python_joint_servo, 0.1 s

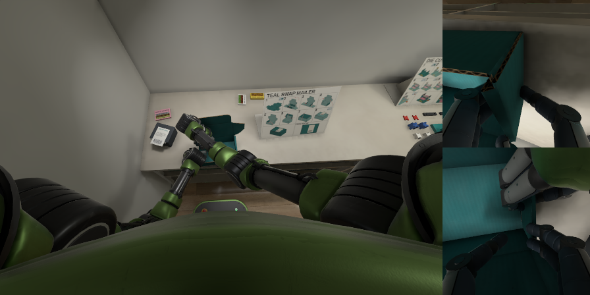R joints -41 28 51 -29 -102 -49, 495 73 94, 3 6 -100, -1 100 6, 25, tips 0 -21 146, 12 22 148, -12 22 148. L joints -25 -10 87 -33 -67 -49, 451 97 35, 40 -31 -86, 12 95 -28, 4, tips 0 12 144, 12 -10 144, -12 -9 143. Torso joints 797. Base. Camera 91 -2 978, 39 -2 -92, -6 -100 0
right.servo_j([-0.714, 0.482, 0.895, -0.505, -1.779, -0.857])
right.gripper.move(0.025)
right.move_thumb(0.000, -0.021, 0.146)
right.move_index(0.012, 0.022, 0.148)
right.move_middle(-0.012, 0.022, 0.148)
left.servo_j([-0.429, -0.173, 1.514, -0.578, -1.178, -0.861])
left.gripper.move(0.004)
left.move_thumb(0.000, 0.012, 0.144)
left.move_index(0.012, -0.010, 0.144)
left.move_middle(-0.012, -0.009, 0.143)
torso.move(0.797)
base.move(0.000, 0.000, 0.000)

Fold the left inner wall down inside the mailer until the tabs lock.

right.servo_j([-0.717, 0.476, 0.930, -0.508, -1.807, -0.868])
right.gripper.move(0.026)
right.move_thumb(0.000, -0.020, 0.146)
right.move_index(0.012, 0.023, 0.147)
right.move_middle(-0.012, 0.021, 0.147)
left.servo_j([-0.432, -0.174, 1.507, -0.579, -1.176, -0.860])
left.gripper.move(0.000)
left.move_thumb(0.000, 0.004, 0.141)
left.move_index(0.012, -0.002, 0.141)
left.move_middle(-0.012, -0.001, 0.139)
